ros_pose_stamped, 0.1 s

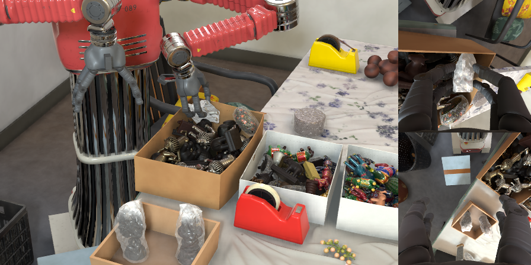R 569 -96 301, 0 0 -100, 0 100 0, 126, tips 18 -74 147, 18 74 147, -18 74 147, -18 -74 147. L 324 214 112, -22 37 -90, -80 47 38, 28, tips 19 21 146, 18 -23 146, -18 -25 146, -18 23 146. Camera 1972 -308 1042, -82 26 -51, 29 96 2
right_pose: {position: {x: 0.5685, y: -0.0960, z: 0.3010}, orientation: {x: 0.000, y: -1.000, z: 0.000, w: 0.001}}
right_gripper: {position: 0.1261}
right_thumb: {thumb_x: 0.0184, thumb_y: -0.0738, thumb_z: 0.1467}
right_index: {index_x: 0.0184, index_y: 0.0736, index_z: 0.1467}
right_middle: {middle_x: -0.0184, middle_y: 0.0736, middle_z: 0.1467}
right_ring: {ring_x: -0.0184, ring_y: -0.0736, ring_z: 0.1467}
left_pose: {position: {x: 0.3243, y: 0.2137, z: 0.1120}, orientation: {x: 0.467, y: -0.856, z: -0.221, w: 0.005}}
left_gripper: {position: 0.0280}
left_thumb: {thumb_x: 0.0186, thumb_y: 0.0208, thumb_z: 0.1459}
left_index: {index_x: 0.0184, index_y: -0.0232, index_z: 0.1457}
left_middle: {middle_x: -0.0184, middle_y: -0.0251, middle_z: 0.1463}
left_ring: {ring_x: -0.0184, ring_y: 0.0226, ring_z: 0.1460}

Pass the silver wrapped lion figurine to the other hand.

right_pose: {position: {x: 0.5682, y: -0.0962, z: 0.3012}, orientation: {x: 0.000, y: -1.000, z: 0.000, w: 0.001}}
left_pose: {position: {x: 0.3298, y: 0.2131, z: 0.1425}, orientation: {x: 0.468, y: -0.860, z: -0.205, w: 0.007}}
left_gripper: {position: 0.0133}
left_thumb: {thumb_x: 0.0184, thumb_y: -0.0099, thumb_z: 0.1297}
left_index: {index_x: 0.0184, index_y: 0.0202, index_z: 0.1200}
left_middle: {middle_x: -0.0184, middle_y: 0.0217, middle_z: 0.1198}
left_ring: {ring_x: -0.0184, ring_y: -0.0216, ring_z: 0.1197}
